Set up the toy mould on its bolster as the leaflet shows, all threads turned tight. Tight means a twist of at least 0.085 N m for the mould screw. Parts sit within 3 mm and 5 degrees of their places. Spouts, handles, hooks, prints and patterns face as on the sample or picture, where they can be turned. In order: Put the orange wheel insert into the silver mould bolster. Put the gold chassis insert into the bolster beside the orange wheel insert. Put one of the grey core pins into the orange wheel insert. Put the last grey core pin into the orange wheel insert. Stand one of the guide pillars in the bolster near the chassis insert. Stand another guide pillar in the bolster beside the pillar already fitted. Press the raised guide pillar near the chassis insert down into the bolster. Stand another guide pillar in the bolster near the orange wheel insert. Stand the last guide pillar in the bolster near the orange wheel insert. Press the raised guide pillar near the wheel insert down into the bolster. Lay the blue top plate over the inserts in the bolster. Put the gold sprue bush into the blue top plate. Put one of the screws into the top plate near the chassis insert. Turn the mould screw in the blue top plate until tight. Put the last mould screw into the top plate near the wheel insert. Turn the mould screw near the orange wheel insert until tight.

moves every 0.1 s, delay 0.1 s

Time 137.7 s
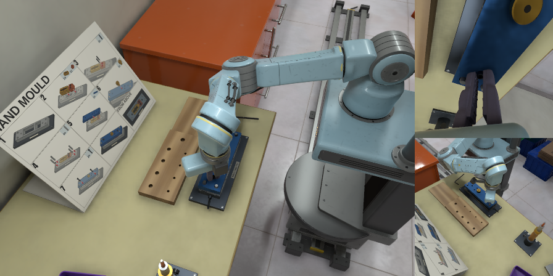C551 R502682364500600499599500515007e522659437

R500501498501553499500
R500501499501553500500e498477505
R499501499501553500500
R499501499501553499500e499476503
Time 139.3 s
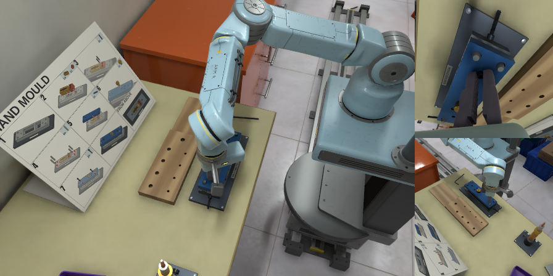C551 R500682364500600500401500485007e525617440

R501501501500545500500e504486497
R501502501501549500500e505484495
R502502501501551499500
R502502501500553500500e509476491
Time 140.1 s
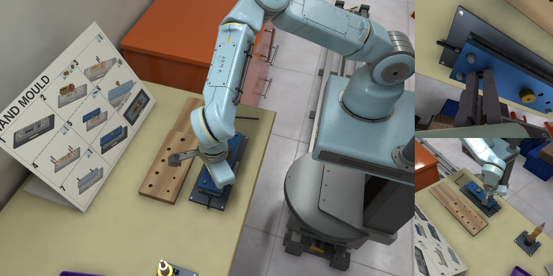C551 R501682365500600500476500597007e531599433

hold
hold
R500501501500499500510
R500500502500499500506
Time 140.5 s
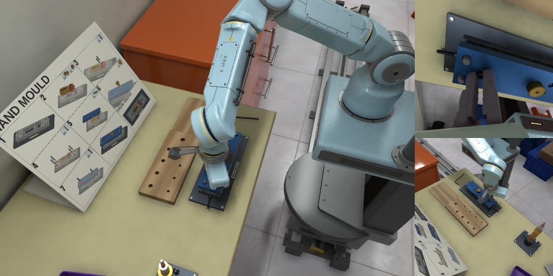C551 R501682365500600500482500598007e532598432

R500496502
R500491501
R500492500
hold
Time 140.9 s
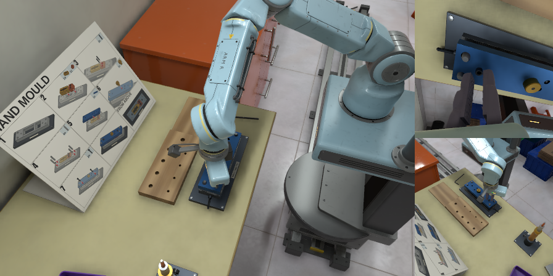C551 R501680365500600500482500598013e533597433

hold
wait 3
R499498498499496501503
R498496496498492502500
R498493494497488503500
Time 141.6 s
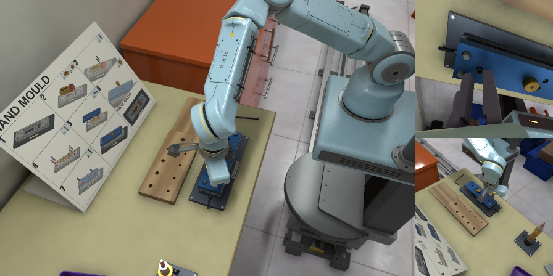C551 R500679365499600499477501597016e532597434

R498492493497485504500
R498493492496483504500e497507508
R497495492496482504500
R497499492496482504500
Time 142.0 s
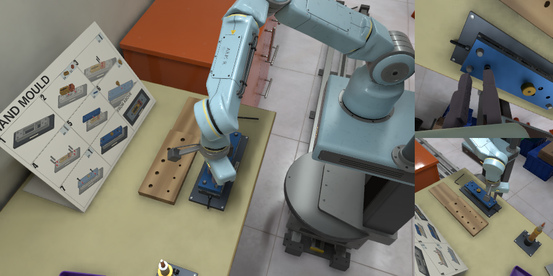C551 R500676362495600493456504590016e531599437

R498501491496483504500
R497503492496483503500
R497504492496483504500
R498504492496483504500e493517507
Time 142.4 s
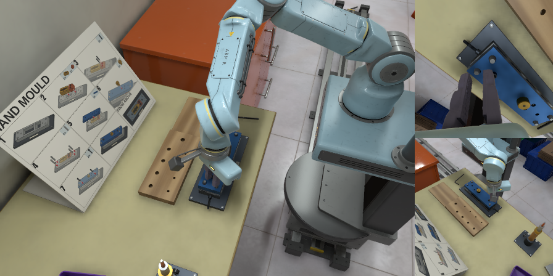C551 R498676358492599486434505575016e529604439

R499504491496483504500e492519507
R497504492496483504500
R497505491496483504500
R498508492496483504500
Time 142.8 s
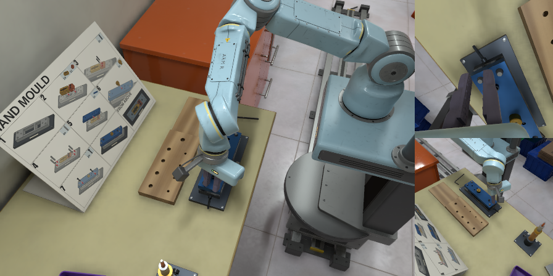C551 R497678354490597478416504555016e526612441

R498512492496483504500
R498514492496482504500
R498515491496483503500e493529503
R499512493497487503500e495524503
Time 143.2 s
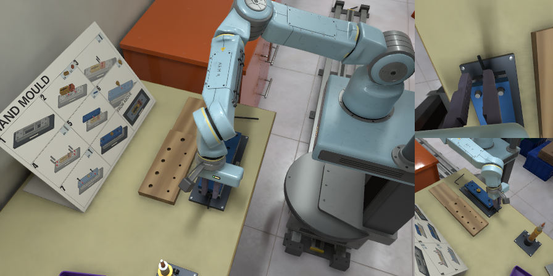C551 R496683351492595470405502531016e523622443

R499510495498491502500
R500505497499495501500
R500502499
hold
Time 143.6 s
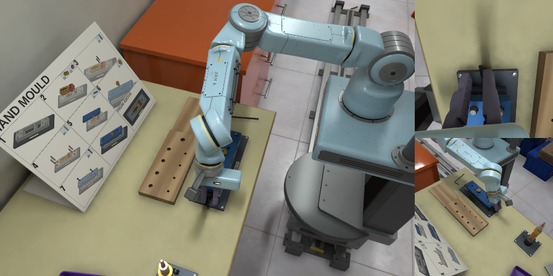C551 R496687349493594466402500519016e522627443

hold
R500504501
R500508501
R500511500
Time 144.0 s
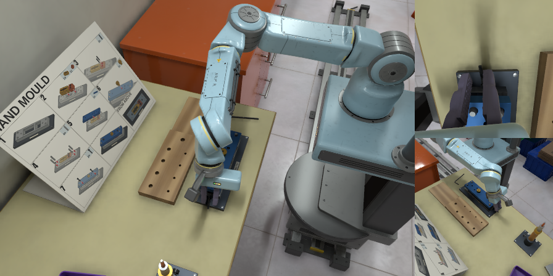C551 R496688349493594466402500519016e522628443

R502510499
R502508499
R502505500
hold
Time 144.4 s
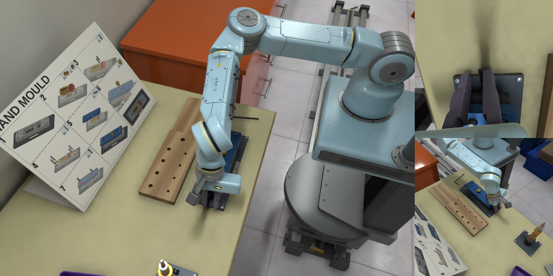C551 R497692349493594466402500519016e522629443

hold
R500500500500501500483
hold
hold
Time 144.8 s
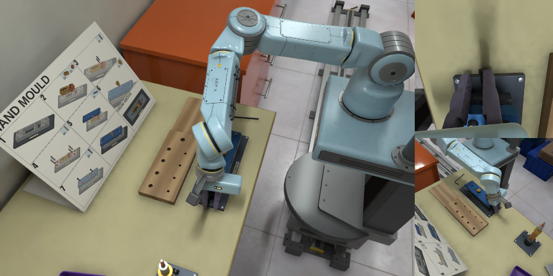C551 R497692349493594467402500520009e522629443

hold
hold
hold
hold
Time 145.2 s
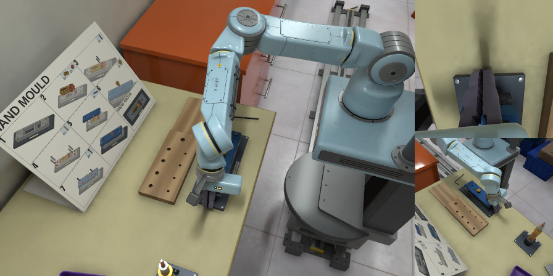C551 R497692349493594467402500520003e522629443

hold
R500496500
R500492500
R500486500
R500483500e501493500
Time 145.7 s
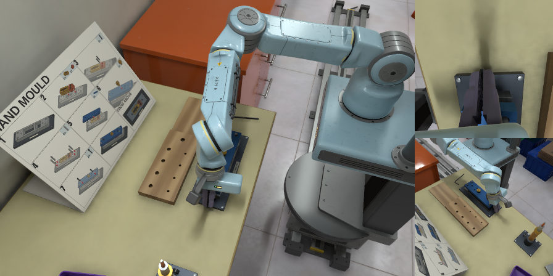C551 R497690349493594467402500520003e523627443

R500479500
R499478501
R493482507
R484489514500499500500
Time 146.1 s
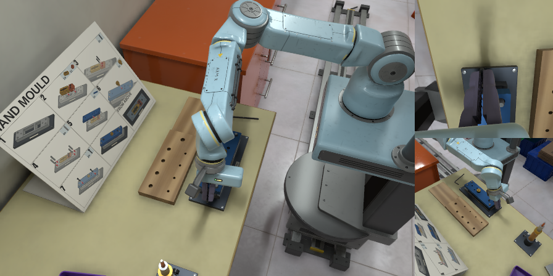C551 R497681349493594466402500520003e524622444

R473495523499499500500e500509516
R467498529498500500500
R463504532498500500500
R464508532
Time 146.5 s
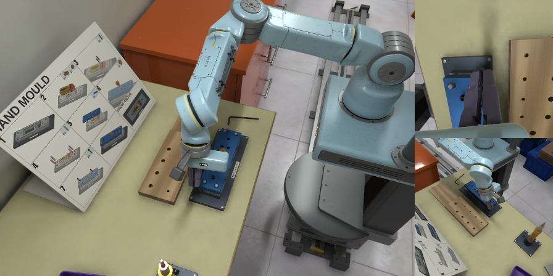C551 R485679360493593465402500519003e524626452

R466515530499500500500e499522513
R471518526498500501500e499524512
R480518518e499521508
R491513508e499511502
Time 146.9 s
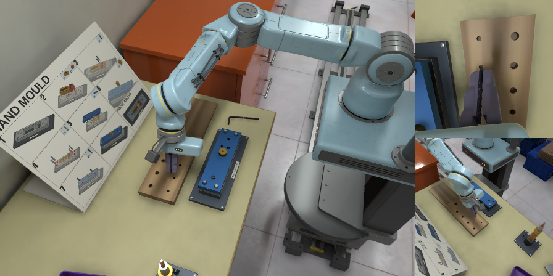C551 R471685372493592463402500519003e523635457

R497508502
hold
R500499500
hold
